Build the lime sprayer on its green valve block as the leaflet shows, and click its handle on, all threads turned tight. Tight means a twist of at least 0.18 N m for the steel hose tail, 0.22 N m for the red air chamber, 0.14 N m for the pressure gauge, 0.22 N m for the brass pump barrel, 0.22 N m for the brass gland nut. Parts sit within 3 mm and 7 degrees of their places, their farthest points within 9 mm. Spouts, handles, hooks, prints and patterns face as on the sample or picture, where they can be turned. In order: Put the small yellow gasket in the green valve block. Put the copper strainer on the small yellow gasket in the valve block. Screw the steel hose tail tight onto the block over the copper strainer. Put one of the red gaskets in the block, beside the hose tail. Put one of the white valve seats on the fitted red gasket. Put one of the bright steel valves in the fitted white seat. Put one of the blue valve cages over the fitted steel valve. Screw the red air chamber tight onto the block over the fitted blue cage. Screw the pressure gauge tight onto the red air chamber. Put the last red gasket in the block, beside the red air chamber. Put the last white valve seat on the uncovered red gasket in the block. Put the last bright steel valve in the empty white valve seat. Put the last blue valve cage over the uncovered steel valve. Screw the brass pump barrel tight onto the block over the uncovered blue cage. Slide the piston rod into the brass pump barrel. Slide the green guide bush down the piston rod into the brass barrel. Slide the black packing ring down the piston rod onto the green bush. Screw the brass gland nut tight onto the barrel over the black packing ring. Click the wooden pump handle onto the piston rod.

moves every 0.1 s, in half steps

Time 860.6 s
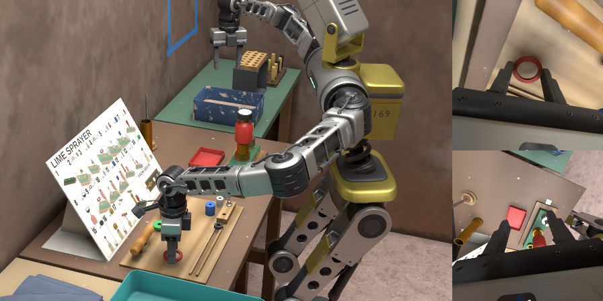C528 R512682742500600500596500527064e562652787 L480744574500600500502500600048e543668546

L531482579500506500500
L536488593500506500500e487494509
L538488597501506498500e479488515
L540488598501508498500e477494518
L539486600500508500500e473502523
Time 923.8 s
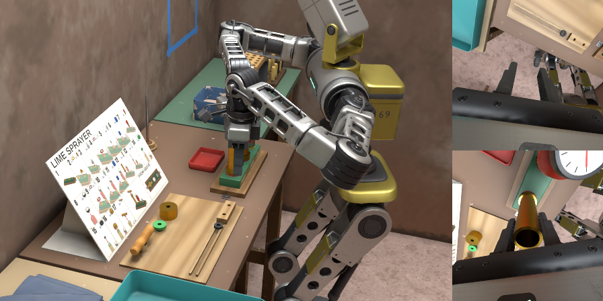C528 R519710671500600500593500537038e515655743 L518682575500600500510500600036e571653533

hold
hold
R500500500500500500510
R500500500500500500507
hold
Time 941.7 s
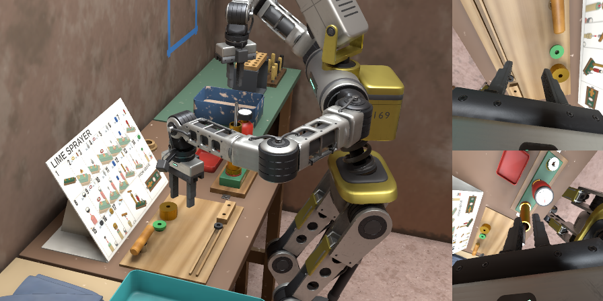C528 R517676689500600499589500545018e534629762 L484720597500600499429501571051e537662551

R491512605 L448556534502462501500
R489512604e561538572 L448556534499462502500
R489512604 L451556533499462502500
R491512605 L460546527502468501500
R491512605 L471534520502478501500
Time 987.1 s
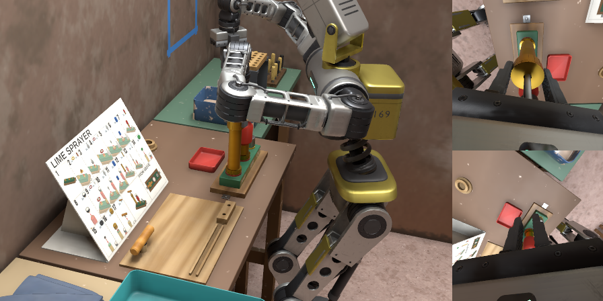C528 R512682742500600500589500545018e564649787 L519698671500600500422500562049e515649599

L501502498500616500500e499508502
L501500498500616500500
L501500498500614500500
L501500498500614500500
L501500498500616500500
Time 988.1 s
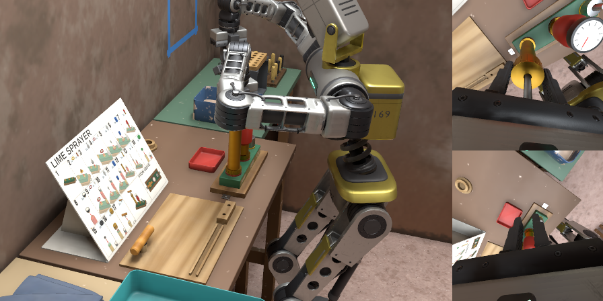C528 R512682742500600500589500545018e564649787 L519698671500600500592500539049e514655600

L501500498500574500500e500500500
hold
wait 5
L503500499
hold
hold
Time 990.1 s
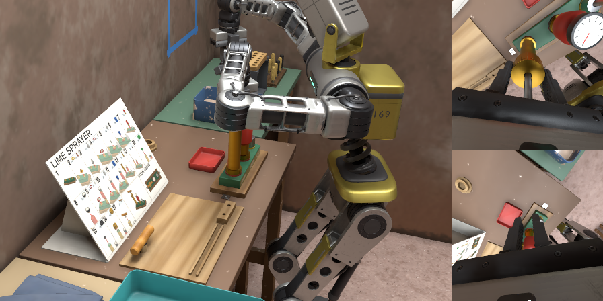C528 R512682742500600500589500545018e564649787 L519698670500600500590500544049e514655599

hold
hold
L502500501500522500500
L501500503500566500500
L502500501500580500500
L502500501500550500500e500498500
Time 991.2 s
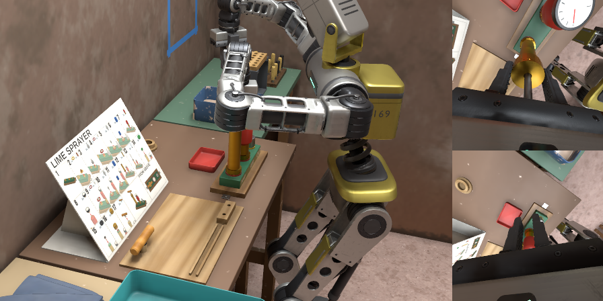C528 R512682742500600500589500545018e564649787 L519699670500600500600500507049e514655599

L502500501500504500508
hold
hold
L500492500
L500476500
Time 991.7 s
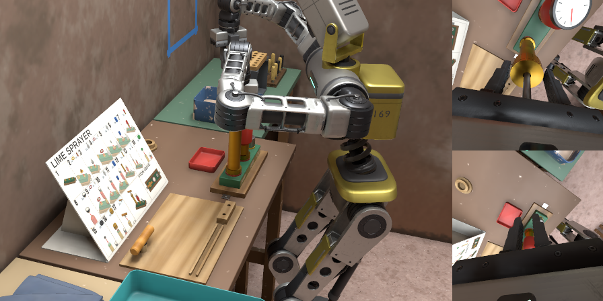C528 R512682742500600500589500545018e564649787 L519697671500600500600500506057e514655600

L500456500
L501438498
L500428500
L500426500e511438502
L496440495500496500475e513438494
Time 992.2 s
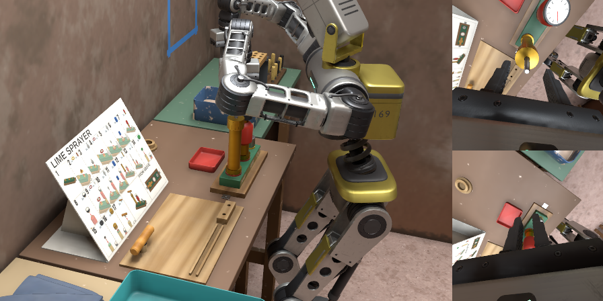C528 R512682742500600500589500545018e564649787 L519680671500600500600500506057e515645601

L490458486500488500500e511458486
L480486471500478500500
L469516455500470500500
L461536442500464500500
L457544437500462500500
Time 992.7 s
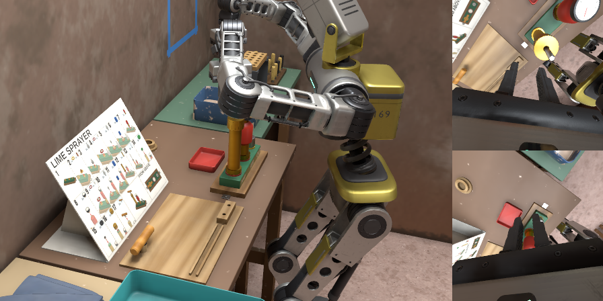C528 R512682742500600500589500545018e564649787 L513681662500600500596500526032e517643592

L456544435500460500500
L456544435500460500500
L456542435500460500500
L456542435500462500500
L455542436500462500500e519518451
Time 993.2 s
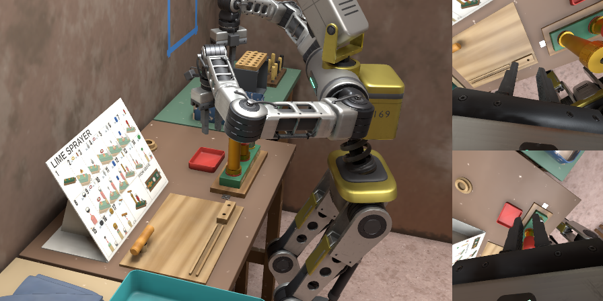C528 R512682742500600500589500545018e564649787 L500693643500600500579500562032e520650576

L455544436500460500500
L455542436500460500500
L456544435498462499500
L456542435499462502500
L456542435499462502500
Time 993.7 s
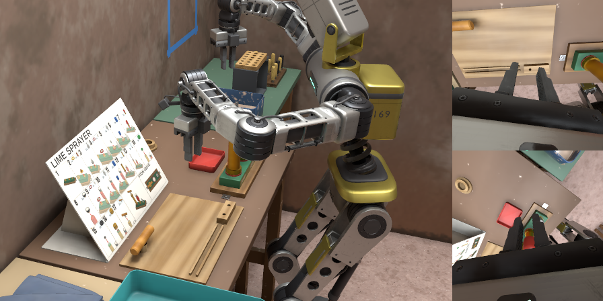C528 R512682742500600500589500545018e564649787 L488705626500600500552500586032e525656565

L456542435500460500500
L456544435500460500500
L455544436499460502500
L457542437499462502500e512510484
L458542436500462500500
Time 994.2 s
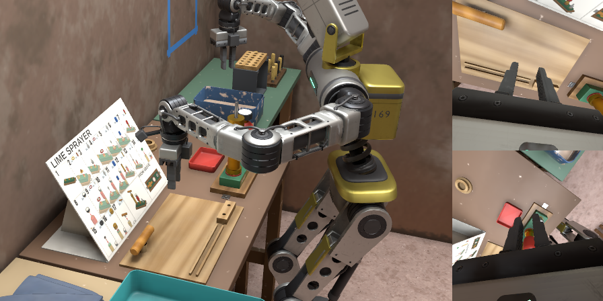C528 R512682742500600500589500545018e564649787 L476716609500600500518500598032e529661560

L456542435500460500500
L455544436500460500500
L455542436499462502500
L455542436499462502500
L457542437500462500500
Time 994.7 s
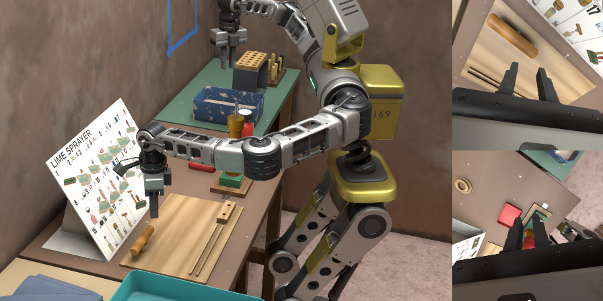C528 R512682742500600500589500545018e564649787 L464728591500600500481500598032e529666560

L462536443500466500500
L469528455499472502500
L479518473499464502500
L491508487500442500500
L498502496500424500500e496496502
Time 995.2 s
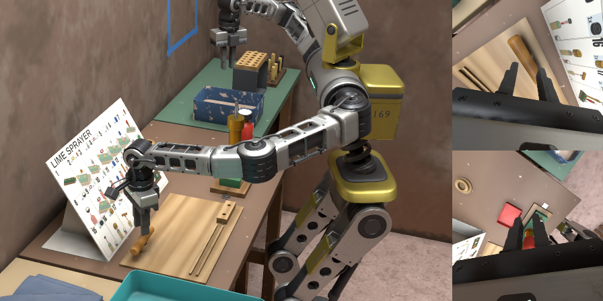C528 R512682742500600500589500545018e564649787 L459733583500600500443500582032e527669563

L500500500499418502500
L501500503499416502500
L502500501500416500500
L500500500500434500500
L498500499500466500500
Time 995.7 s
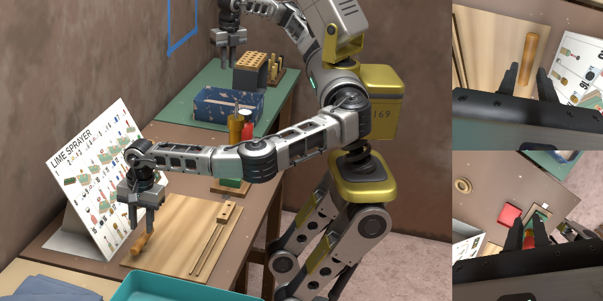C528 R512682742500600500589500545018e564649787 L459733583500600500405500532032e528669563

L500500500
hold
hold
L502522501
L502546501500502500500
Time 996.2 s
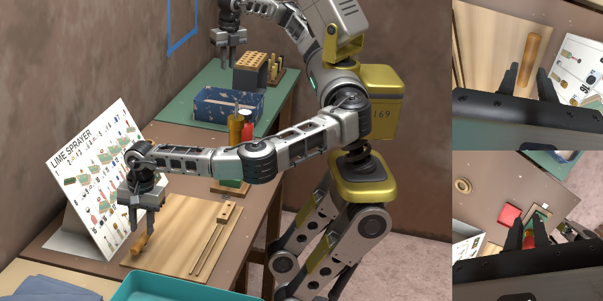C528 R513682742500600500589500545018e564649787 L459736583500600500404500528032e528670563

L501554503
L499546502
L500526500e496506507
hold
L500500500
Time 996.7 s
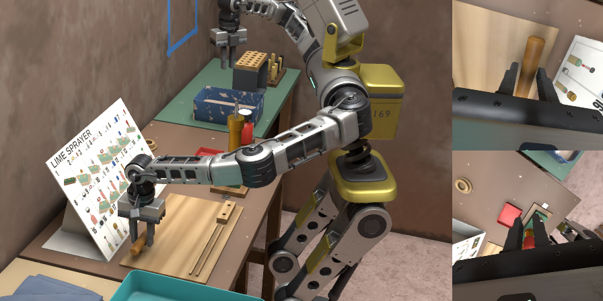C528 R512682742500600500589500545018e564649787 L459744583500600500404500529032e527674565

L500500500500500500479
hold
hold
hold
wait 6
L500470500
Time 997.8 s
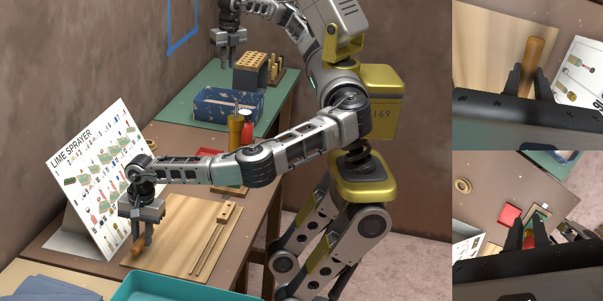C528 R512682742500600500589500545018e564649787 L459744583500600500404500529023e527674565

L501440503
L508428514
L520434529
L532440551
L542444569e505474489
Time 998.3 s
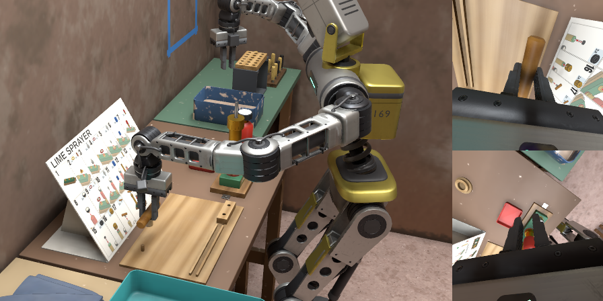C528 R512682742500600500589500545018e564649787 L464726591499600500404499529023e529667560

L548446578e502474494
L548446578501502498500e498472499
L548446578e494478506
L549444580e491480511
L549444580e488478519
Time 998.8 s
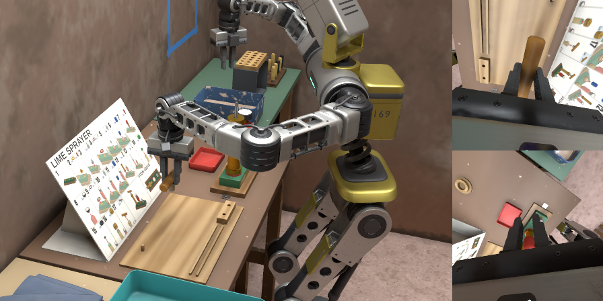C528 R512682742500600500589500545018e564649787 L477712612500600500404500529023e528661561

L549446580e482478524
L547446579e483472527
L548444578e480474532
L548444578e479476537
L547444579e478472543
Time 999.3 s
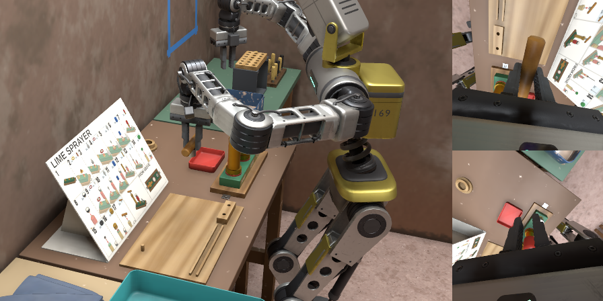C528 R512682742500600500589500545018e564649787 L490697633500600500404500529023e523654568

L548448578e479470548
L547444579e480464554
L550444579
L550444579500502500500
L548446578e494442562
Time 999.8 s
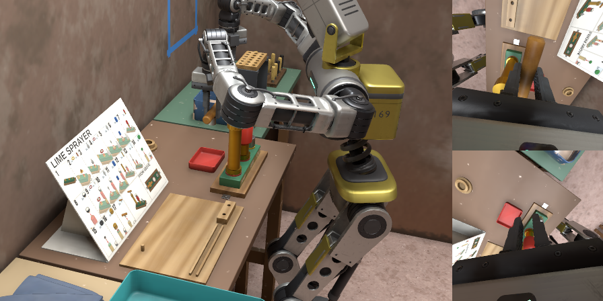C528 R512682742500600500589500545018e564649787 L503682654500600500405500530023e518645583

L545446578e501434567
L545446575
L543452570
L532462554
L523474535
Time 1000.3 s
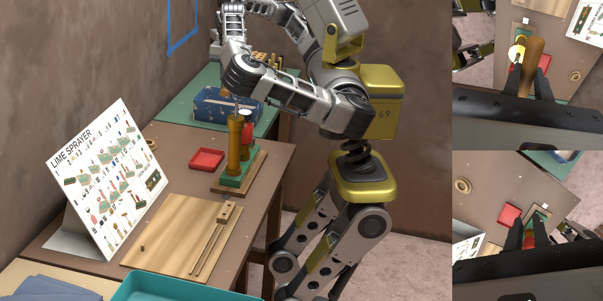C528 R512682742500600500589500545018e564649787 L513670671500600500405500530023e519632600

L511488516
L504496505
hold
hold
L515504495
L527508491
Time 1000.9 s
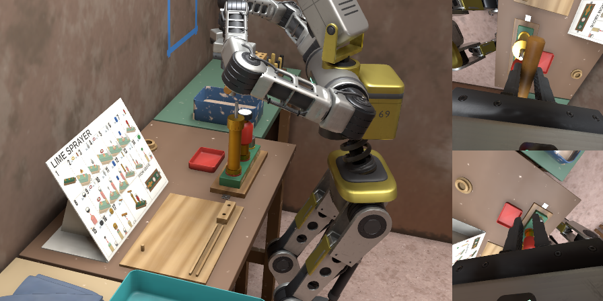C528 R512682742500600500589500545018e564649787 L517670672500600500405500530023e519631602

L524512492
L512514496
L504520498
L500522500
L500524500
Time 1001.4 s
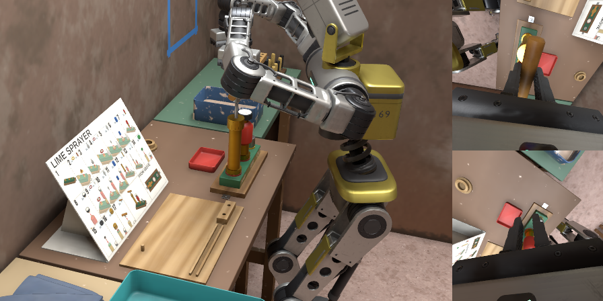C528 R512682742500600500589500545018e564649787 L519674671500600500405500530023e519633600

L502522501
L500522500e499504494
L500522500
L500520500
L500520500
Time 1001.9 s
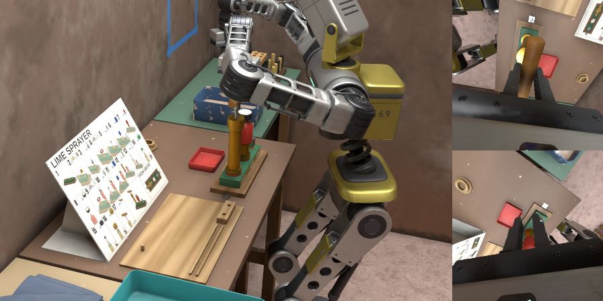C528 R512682742500600500589500545018e564649787 L519680671500600500405500530023e518635599

L500522500
L500530500
hold
hold
hold
L501512498
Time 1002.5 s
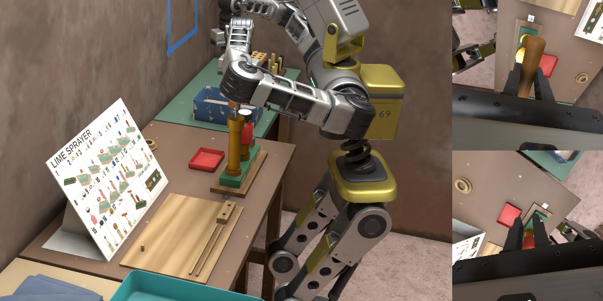C528 R513682742500600500589500545018e564649787 L519681671499600501405499530023e518636599

L501502498
L501498498
L500496500
hold
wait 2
L501496498498500499510
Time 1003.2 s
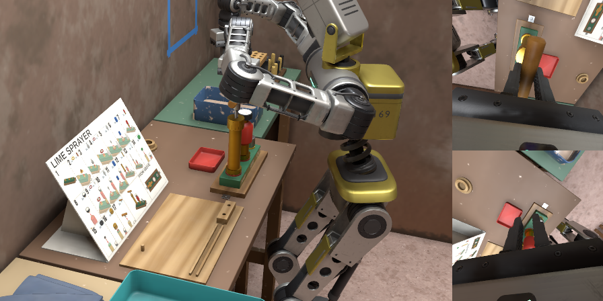C528 R512682742500600500589500545018e564649787 L519681671499600500405499530023e518636599

L501496498498500499509
hold
hold
L500484500
L500456500
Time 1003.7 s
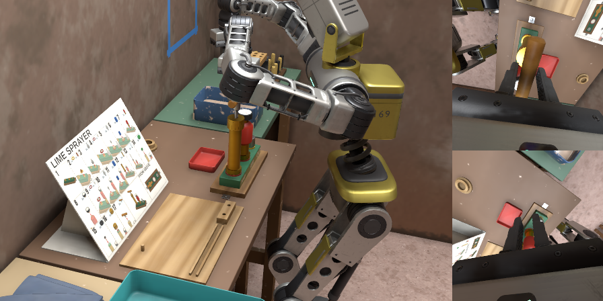C528 R512682742500600500589500545018e564649787 L519679671500600500405500530032e518635599

L501440491500500500538
L499446476e516468479
L499460450e523462448
L500472422e526474422
L501482416e522494420
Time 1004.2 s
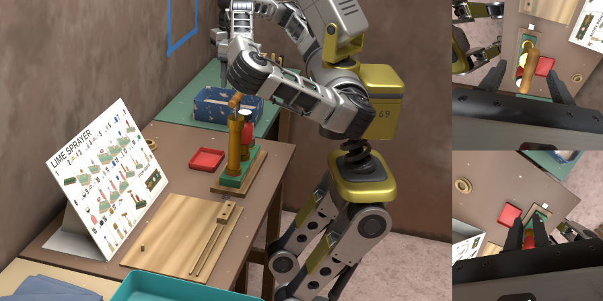C528 R512682742500600500589500545018e564649787 L519667661500600500405500530070e523627590

L500488432
L499492460
L499498483
hold
hold
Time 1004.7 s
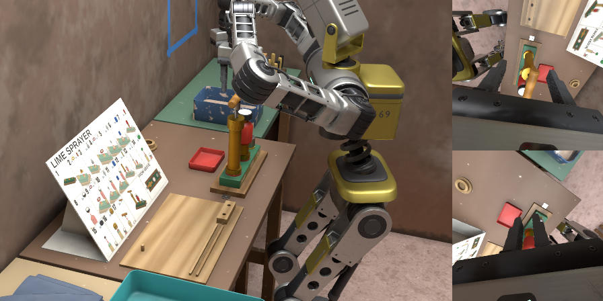C528 R512682742500600500589500545018e564649787 L519665651500600500405500530070e525628581

hold
hold
hold
hold
hold
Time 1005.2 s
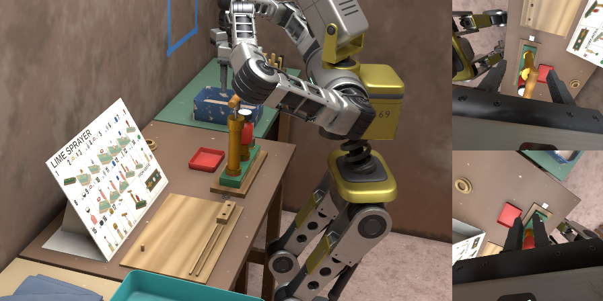C528 R512682742500600500589500545018e564649787 L519665651500600500405500530070e525628581

hold
hold
hold
hold
hold
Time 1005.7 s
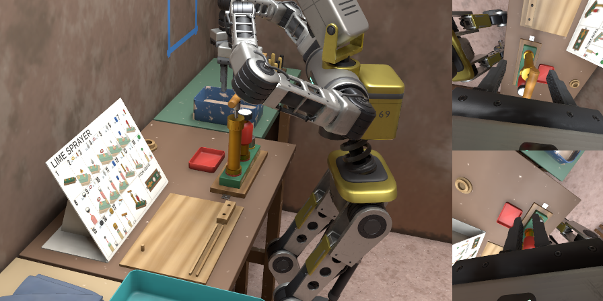C528 R512682742500600500589500545018e564649787 L519665651500600500405500530070e525628581

done
